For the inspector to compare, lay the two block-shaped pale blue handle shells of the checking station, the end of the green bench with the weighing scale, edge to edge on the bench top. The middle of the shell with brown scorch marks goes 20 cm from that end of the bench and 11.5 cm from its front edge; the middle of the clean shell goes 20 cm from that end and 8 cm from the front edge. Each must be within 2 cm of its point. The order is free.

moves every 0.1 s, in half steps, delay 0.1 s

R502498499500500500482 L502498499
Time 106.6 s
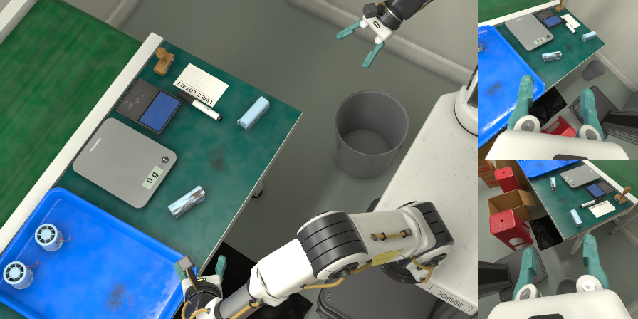C566 R544852468431559458438482576072e623761462 L460852348488561578599504512072e520767331

R491504490
R471512479499500498500
R449522464499502496500
R433528452498504494500
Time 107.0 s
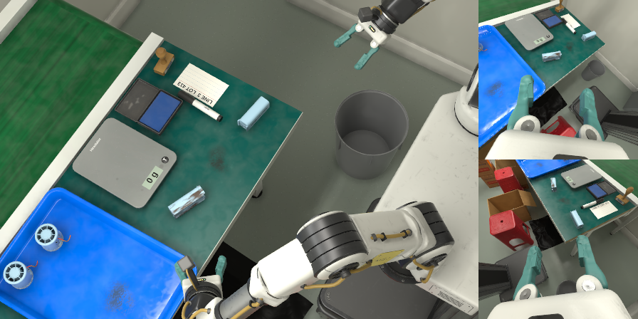C566 R541853465432559458438482576054e622762464 L460852348488561578599504512072e520767331

R422532442498504494500
R417534439500502494500
R417534439500502492500
R417534439500504492500
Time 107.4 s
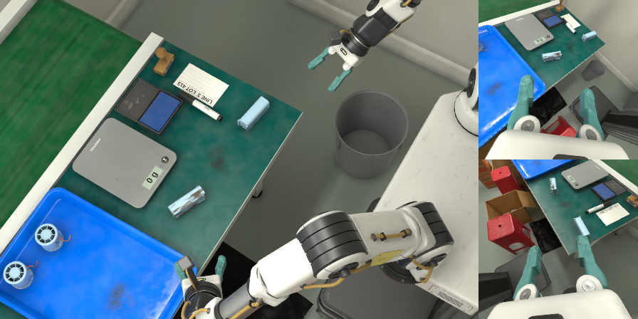C566 R525860454434562458438486577054e614769472 L460852348488561578599504512072e520767331

R417534439498504494500
R415536440498504494500
R415536440500504494500
R415534440500504494500
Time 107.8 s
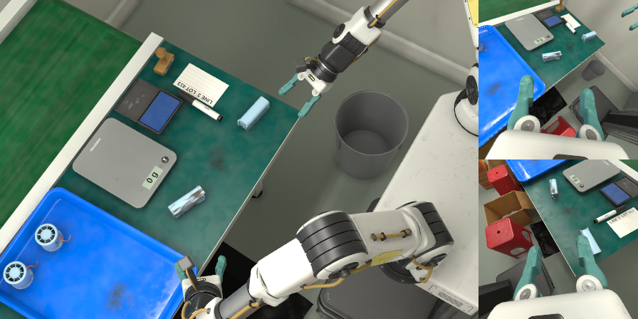C566 R508868442436565458439490579054e598779479 L460852348488561578599504512072e520767331

R417534439500504494500
R415534440498504494500
R415534440498504494500
R415534440498504494500
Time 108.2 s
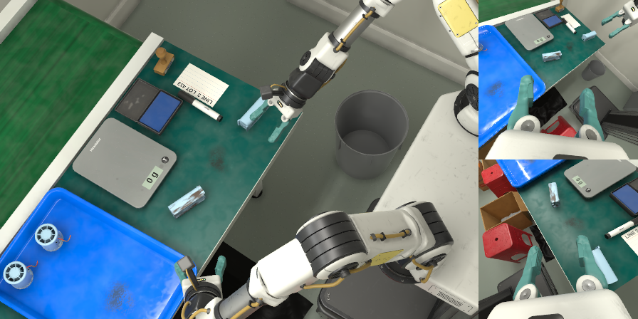C566 R491875430439567459440494580054e579788476 L460852348488561578599504512072e520767331

R415534440498504494500
R416536442500504494500
R416536442500504494500
R416538442498504494500
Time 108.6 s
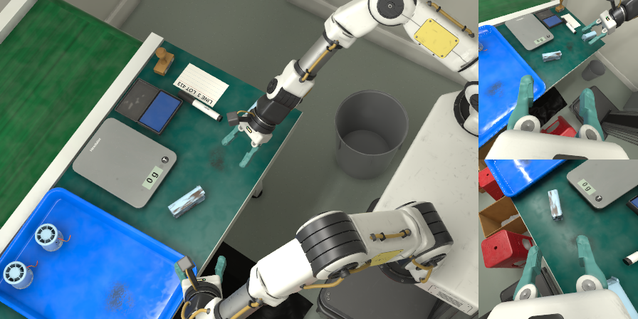C566 R474883419441570460441498581054e560792461 L460852348488561578599504512072e521767331

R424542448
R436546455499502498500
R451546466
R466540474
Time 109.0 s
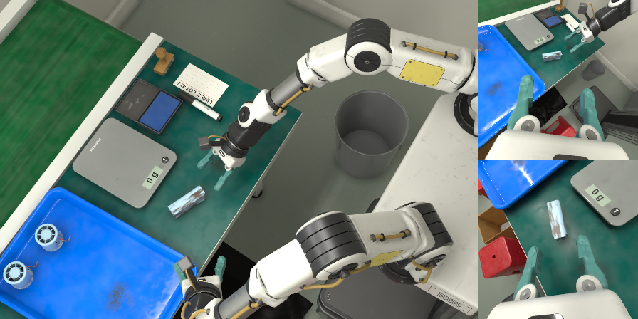C566 R459893409443572459442501582054e547800440 L460852348488561578599504512072e521767331

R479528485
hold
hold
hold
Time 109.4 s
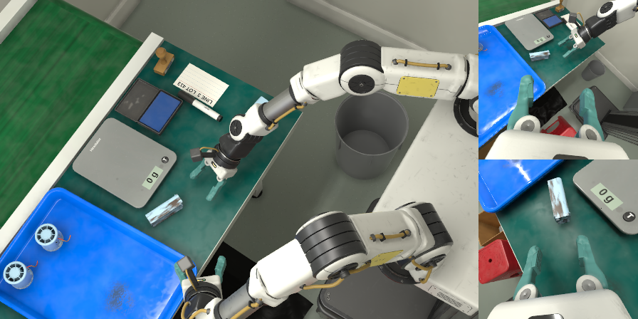C566 R455898406443572460443500582054e545809433 L460852348488561578599504512072e521767331

R502498501
R500498500502502499507
R496498499504506501500
R490494494505512503500
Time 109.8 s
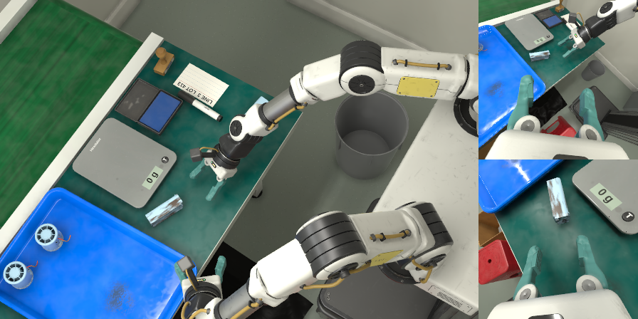C566 R455898406443572461443500582054e545809433 L460852348488561578599504512072e521767331

R485494492507520504500
R483494490507524504500
R483494490509524504500
R483496490509522504500
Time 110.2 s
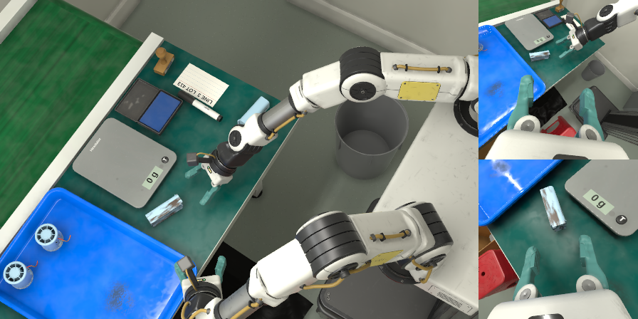C566 R452897404437572472455495589061e544809429 L460852348488561578599504512072e521767331

R487496491507518504500
R490496494505514505500
hold
hold
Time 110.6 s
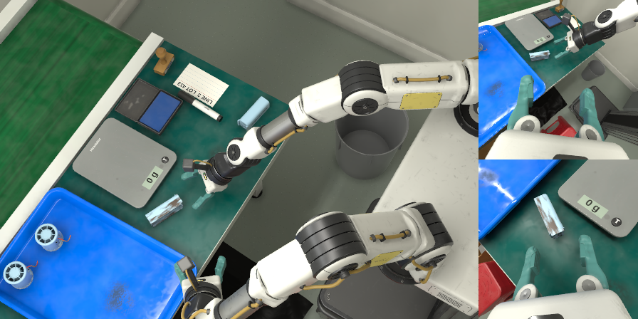C566 R449897402433572483465490593061e544810422 L460852348488561578599504512072e521767331

hold
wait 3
R506496500
hold
R507496502
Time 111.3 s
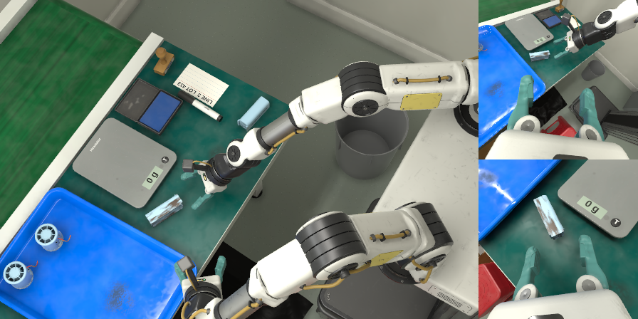C566 R448897402432572483466489593061e544810422 L460852348488561578599504512072e521767331

hold
hold
R504498499
R502490499
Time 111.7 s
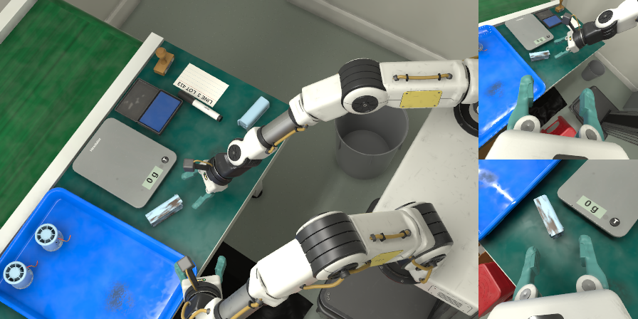C566 R449896403432572483466489593061e544809423 L460852348488561578599504512072e521767331

R498472499498498499500
R493450496496496499500
R486428493496494499500
R484420494496494499500
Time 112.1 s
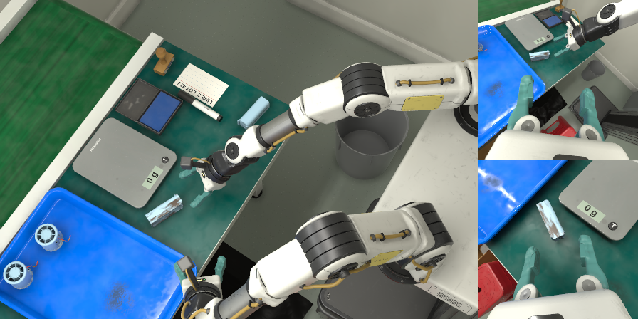C566 R448892402433572481464491593061e544806419 L460852348488561578599504512072e521767331

R484420494495492497500
R486432495
R489444497498494499500
R493460498
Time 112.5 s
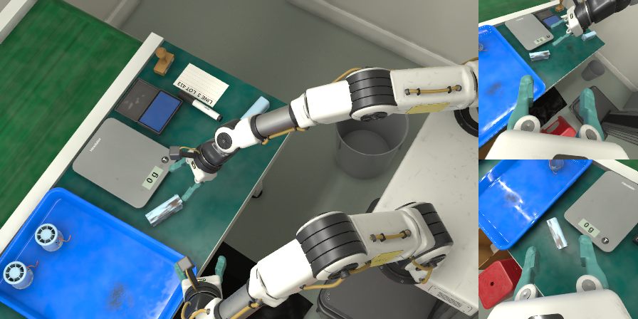C566 R444877401435572476460494592061e546800413 L460852348488561578599504512072e521767331

R499478498498498501500
hold
hold
R502498501
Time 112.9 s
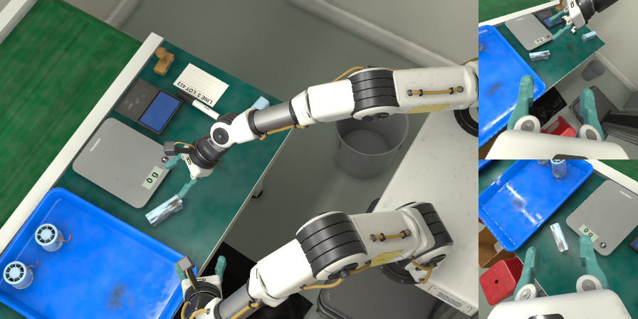C566 R443872400435572474459495591061e547799413 L460852348488561578599504512072e521767331

hold
R502506501e499512498 L502506501e498510499
R502518501e499526498 L504518501e498524499
R502536501e499542498 L504536501e498540499
R504550501e498552501 L502548499e496550499
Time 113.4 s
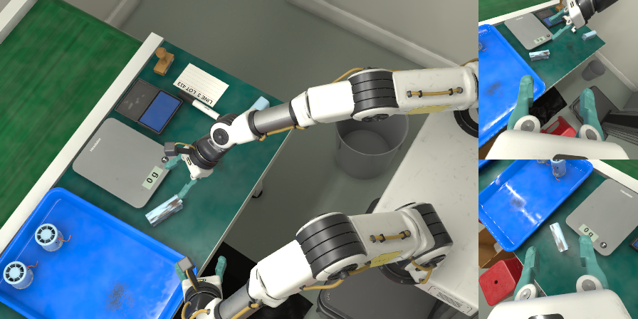C566 R443874400435572474459495591061e547801413 L460853348488561578599504512072e520768331

R504556501e498556501 L502556499e493554498
R504550501e498554501 L502550501e495552497
R502544499e500550500 L502546501e498548499
R504542501e500548500 L502542501e498546501
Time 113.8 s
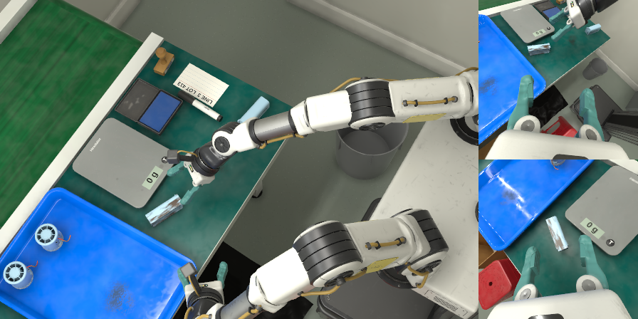C566 R443885400435572474458495591061e546811413 L460864348488561578599504512072e520778330

R504542501e499548498 L504542499e498546501
R502542501e499548498 L502540499e500546500
R502538499e499546498 L502538501e500544500
R502528501e501538498 L502528501e504538501
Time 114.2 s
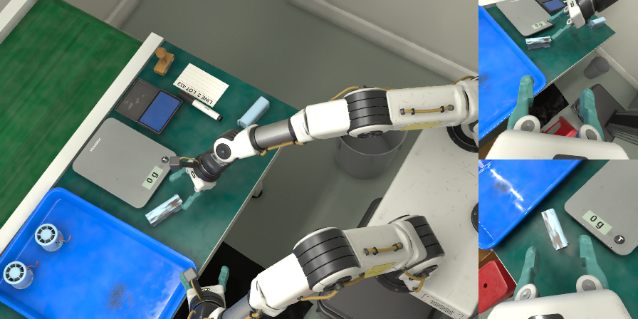C566 R443893400435572474459495591061e546820413 L460873348488561578599504512072e520787330

Re501520498 Le502522501
R504500501
hold
hold
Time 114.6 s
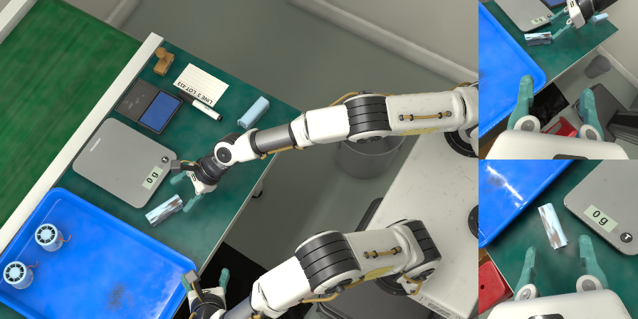C566 R443897400435572474459495591061e547824413 L460876348488561578599504512072e521792331

hold
R502500499500500500497
R498506501500494500500
R496516499500490500500
R491528498500488500500
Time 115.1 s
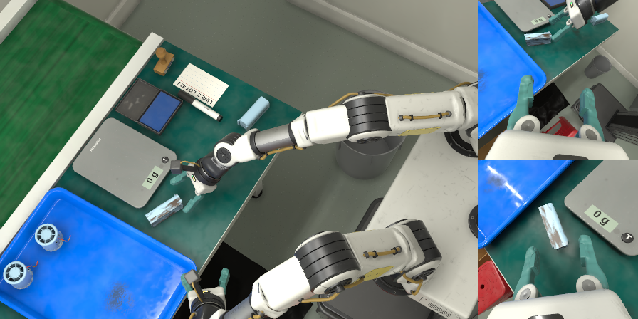C566 R442898400436572474458495590061e546825413 L460877348488561578599504512072e521792331

R486534493501490502500
R486532493
R490526494500498500465
R495514497
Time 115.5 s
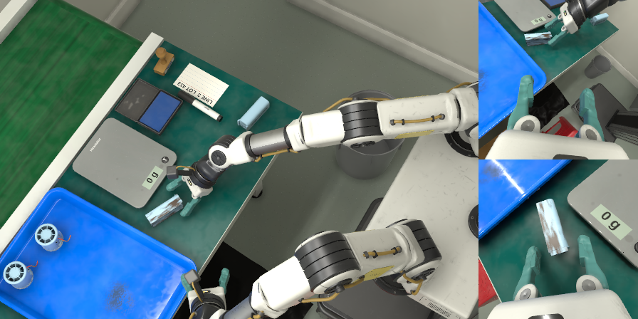C566 R440904399438572470452495587058e544835415 L460877348488561578599504512072e521792331

R499506498
hold
hold
R505480505498500501495
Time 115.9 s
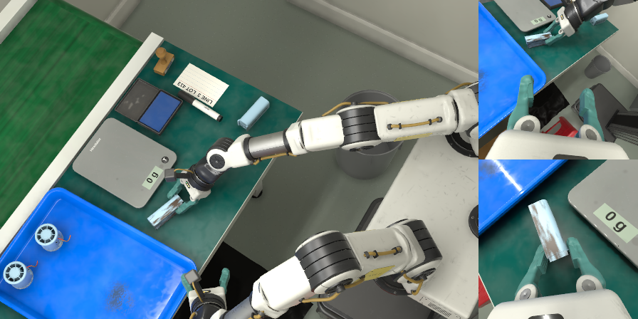C566 R439906399438572470451495587027e544839415 L460876348488561578599504512072e521792331

R511458511498498501500
R527438530501494502500
R544440548502488499500
R558462563500482500500
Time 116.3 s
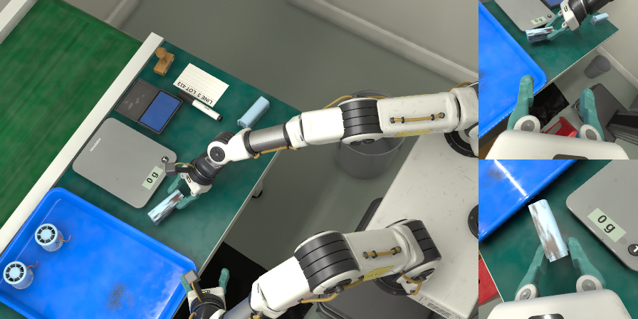C566 R440900401438572469450495587026e545830416 L460877348488561578599504512072e521792331

R567486573499478498500
R571500578500476500500
R571506580500476500500
R571508580500476500500
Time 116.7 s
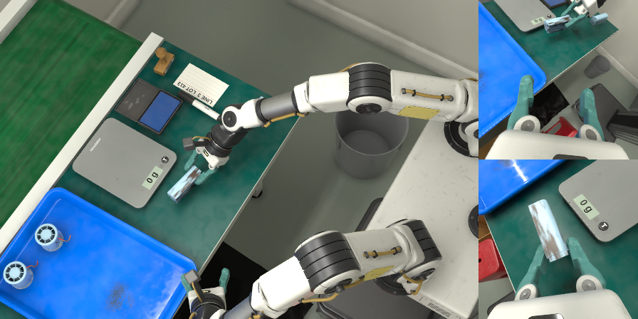C566 R452895415442572461440494579026e548816427 L460877348488561578599504512072e521792331

R571508578499476498500
R565506572499476498500
R557506563499480498500
R548504553500484500500
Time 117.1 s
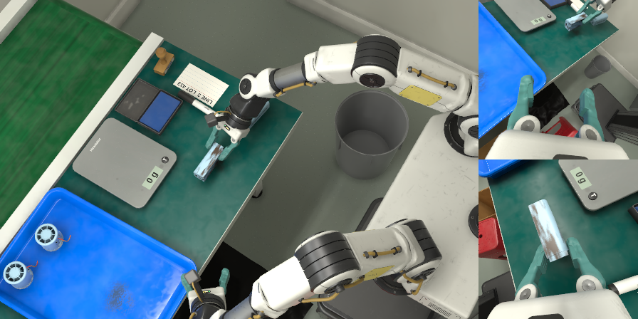C566 R465897430449572453428494569026e552811439 L460877348488561578599504512072e520792331

R538504541500486500500
R523500525
hold
hold
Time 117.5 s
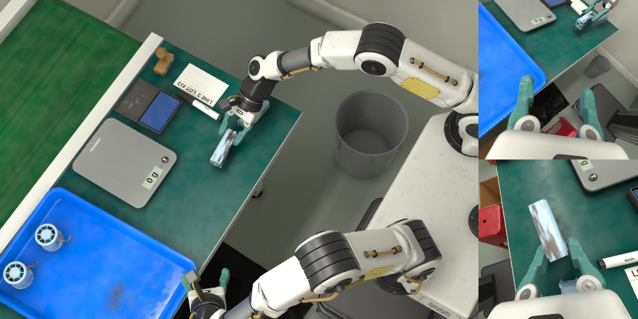C566 R472898438453572448422494562026e554811444 L460877348488561578599504512072e520792330

hold
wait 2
R500500500
hold
hold
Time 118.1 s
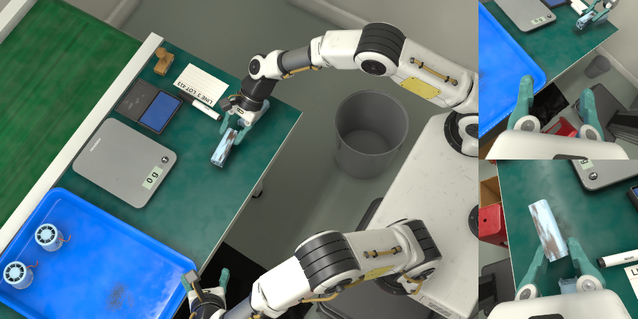C566 R472898438454572448422494562026e554811444 L460877348488561578599504512072e520792331

hold
R499512502500508500500
R495526505500514500500
R497538505500512500500
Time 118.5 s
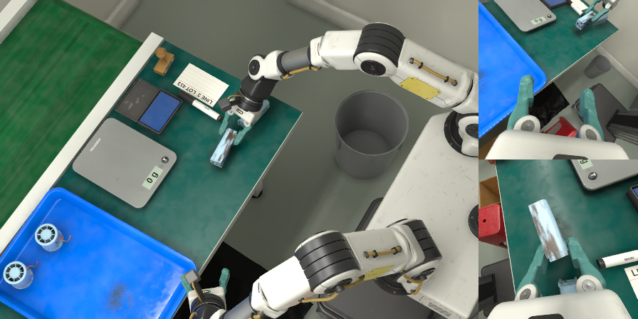C566 R472899438453572449423494563026e554812444 L460877348488561578599504512072e520792331

R499536502500508500500
R502528501
R502514501500502500517
hold
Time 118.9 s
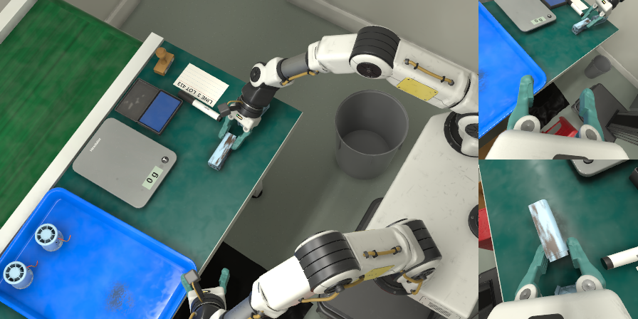C566 R471906439450572452427495568026e552815445 L460877348488561578599504512072e520792331

hold
hold
hold
R505502497
